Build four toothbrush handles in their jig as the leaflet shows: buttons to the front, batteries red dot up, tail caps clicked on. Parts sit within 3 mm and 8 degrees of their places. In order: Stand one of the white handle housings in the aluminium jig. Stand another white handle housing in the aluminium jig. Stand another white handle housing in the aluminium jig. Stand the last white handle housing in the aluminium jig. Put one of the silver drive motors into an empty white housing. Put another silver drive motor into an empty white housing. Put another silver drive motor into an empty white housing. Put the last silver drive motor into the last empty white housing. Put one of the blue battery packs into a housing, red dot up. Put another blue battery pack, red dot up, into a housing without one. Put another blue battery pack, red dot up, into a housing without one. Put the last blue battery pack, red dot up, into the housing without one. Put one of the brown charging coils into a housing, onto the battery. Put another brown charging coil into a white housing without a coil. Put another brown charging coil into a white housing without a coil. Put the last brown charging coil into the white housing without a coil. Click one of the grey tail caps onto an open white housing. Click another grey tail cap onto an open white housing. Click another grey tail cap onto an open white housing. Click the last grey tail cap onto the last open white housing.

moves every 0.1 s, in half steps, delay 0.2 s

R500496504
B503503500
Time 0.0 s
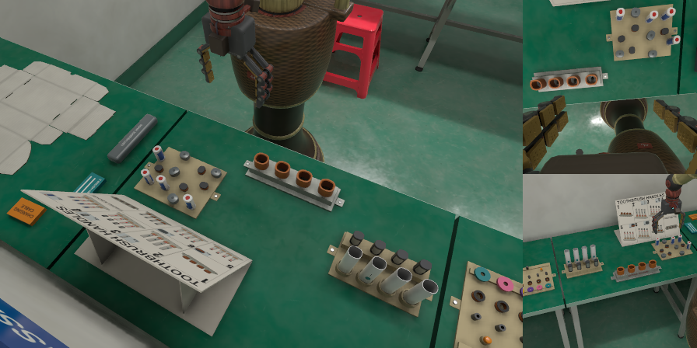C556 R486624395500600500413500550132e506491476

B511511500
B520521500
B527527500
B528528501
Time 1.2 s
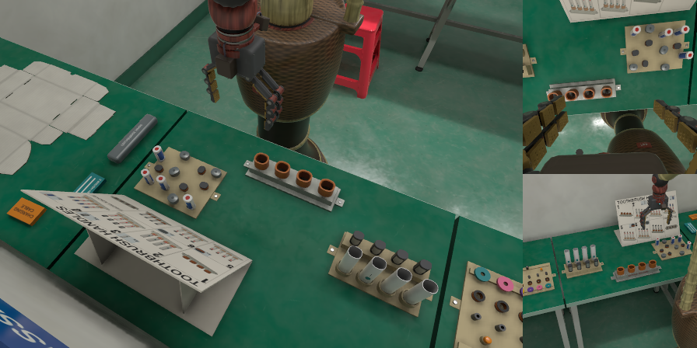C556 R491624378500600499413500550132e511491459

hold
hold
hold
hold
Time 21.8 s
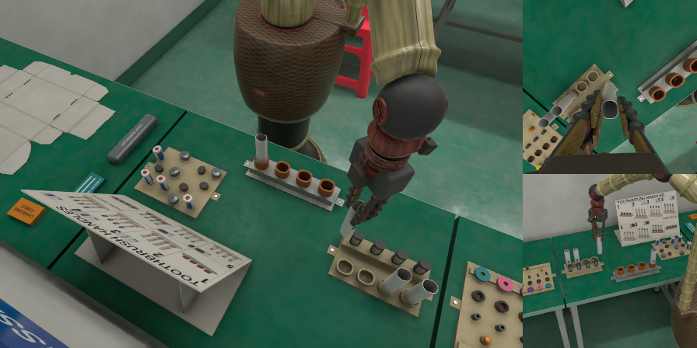C556 R548639328500600499453501588024e533517417

R451488575502406502500
R451488575502406502500
R451490575502404500500
R451492577502404500500
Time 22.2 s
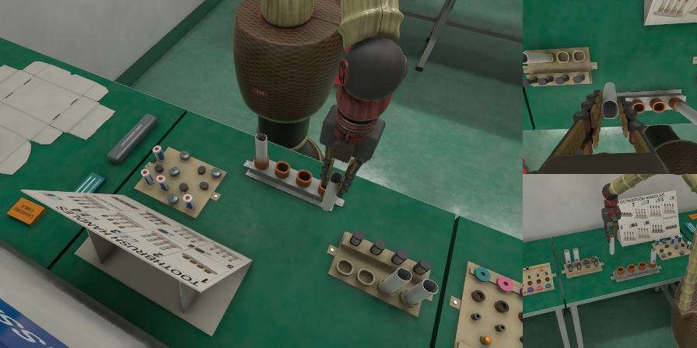C556 R538637343500600499408500539024e528507428

R451494577500404500500
R451496575500406500500
R453500575502406502500
R453506575502406502500
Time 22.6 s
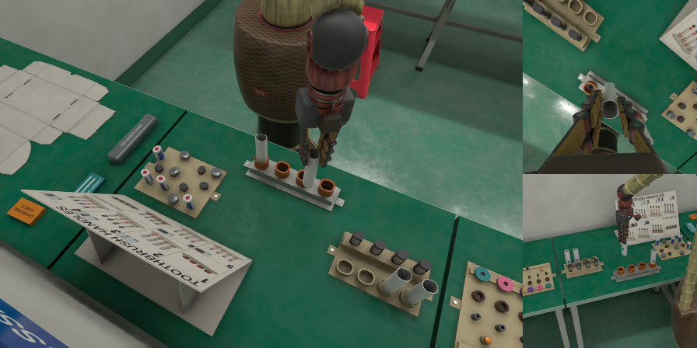C556 R528636359500600499404500472024e524501439

R453514575502414502500
R455526571500426500500
R467536556500450500500
R479540536500474500500
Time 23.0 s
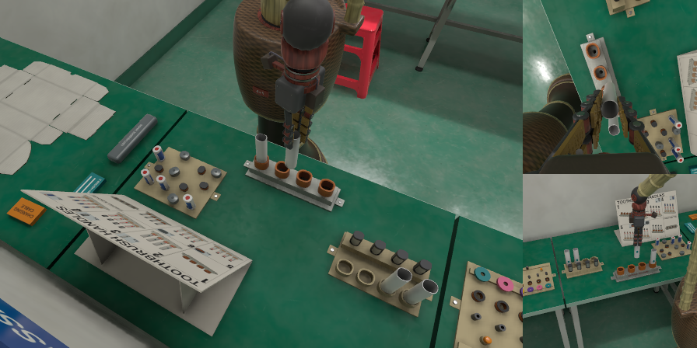C556 R519638374500600500438500421024e520496448

R490534516502490502500
R496524506
hold
R500500504
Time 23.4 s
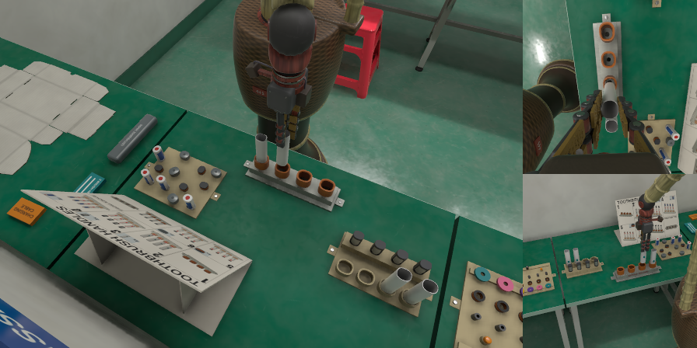C556 R515646379500600501454500411024e518498448

hold
hold
hold
hold
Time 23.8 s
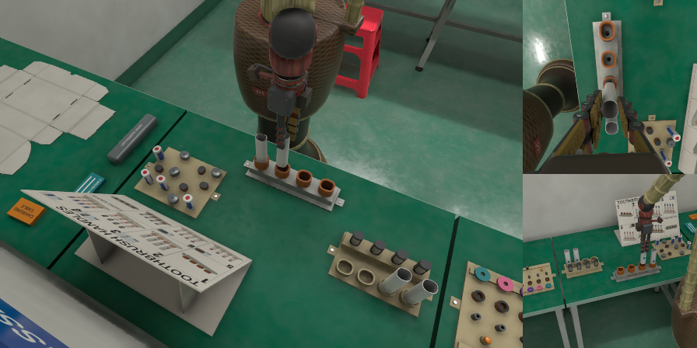C556 R515647380499600500453500411024e518498447

R500498500
hold
hold
hold
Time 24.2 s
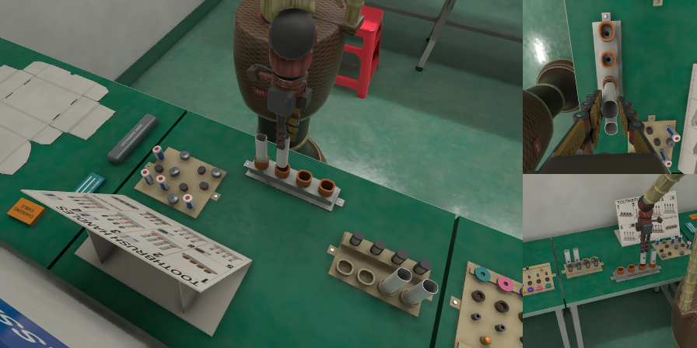C556 R515648379499600500453500412024e518499447

R500500504
R500504504498500498500
R502508502
R502508502
R500508502
R500506504
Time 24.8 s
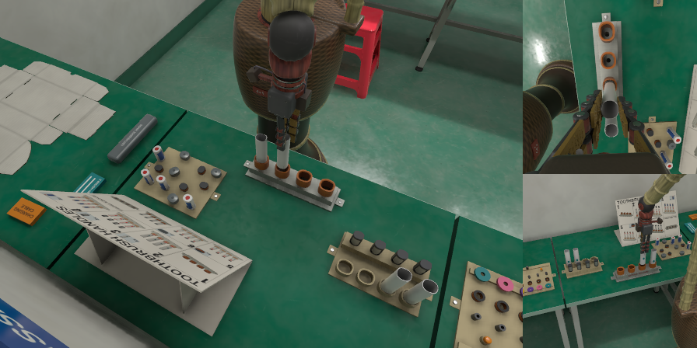C556 R515649379500600500453500411024e518499446

R500506504
R500508504
R498508504
R498508502
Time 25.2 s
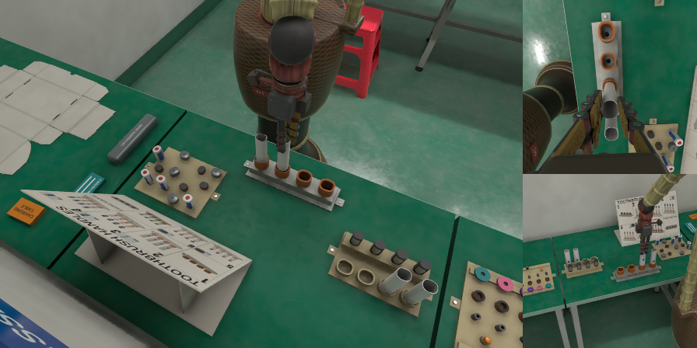C556 R515651379500600500453500411024e518500445

R500508502
R500508504
R500508504
R498506504
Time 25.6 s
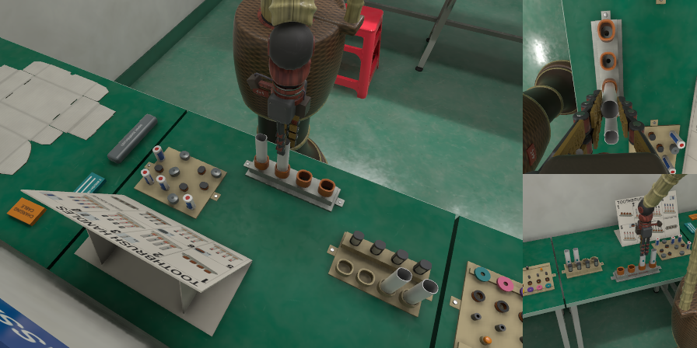C556 R515653379500600500453500412024e518501443

R498506502
R500508502
R500508502
R500508502
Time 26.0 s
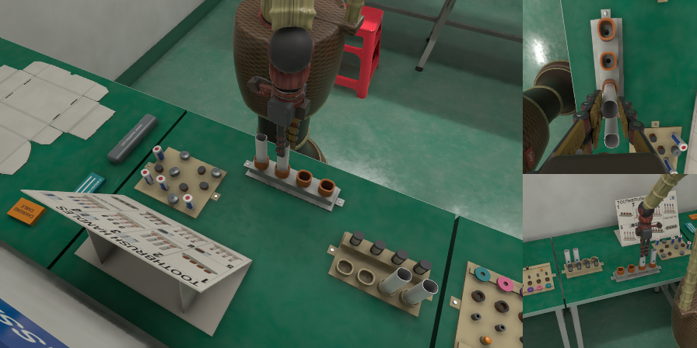C556 R515655379500600500453500411024e518502442

R500504502498500500513
hold
hold
R498496504
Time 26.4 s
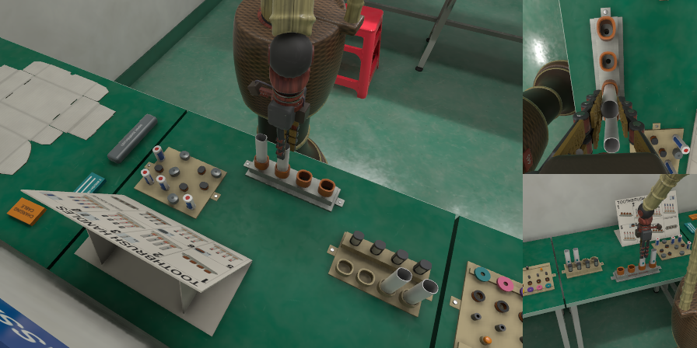C556 R515658379500600500453500412024e518504440

hold
hold
hold
hold
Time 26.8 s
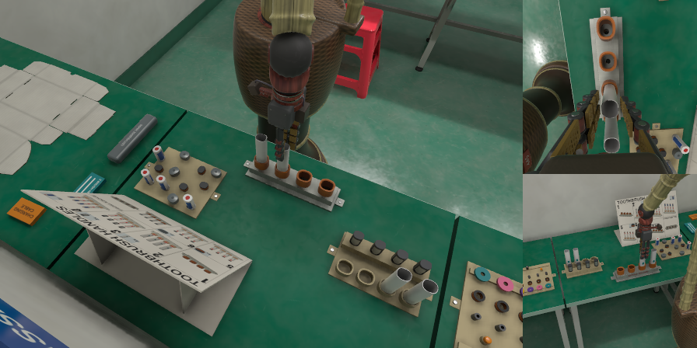C556 R515658379500600499453499411038e518503441

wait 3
R500488502
R500474502
R500454502
R502440500
R512438484
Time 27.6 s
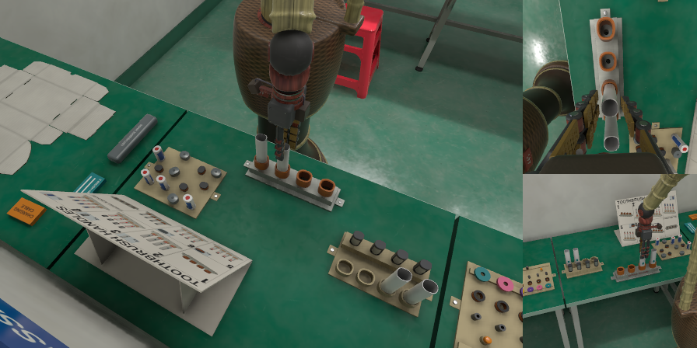C556 R515656379500600499453499412037e518502442

R524444466
R543456441
R557468425
R565480415502498500500
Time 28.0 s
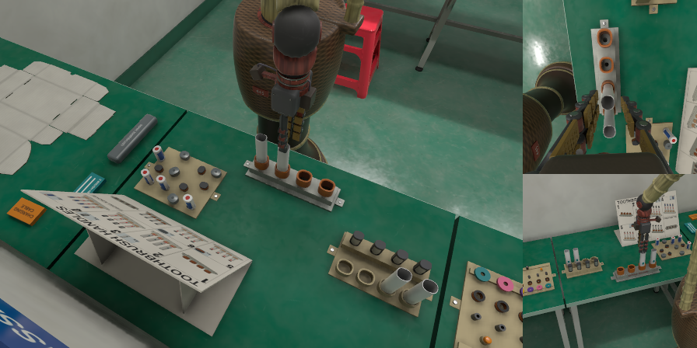C556 R518644376500600499453499412037e519498447

R567486413
R567490413
R567494413
R565496413
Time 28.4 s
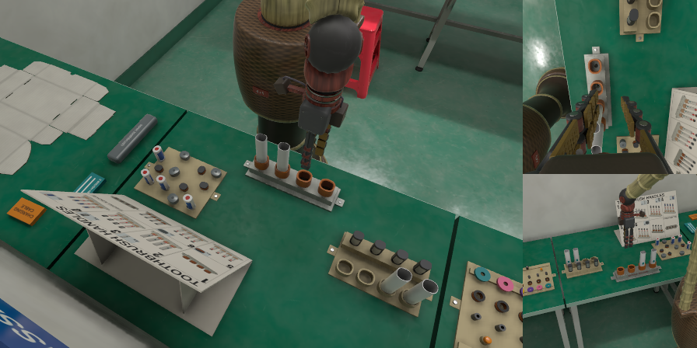C556 R530640359499600500454500411038e525502438

R565498411
R567500411
R567500411
R567502413
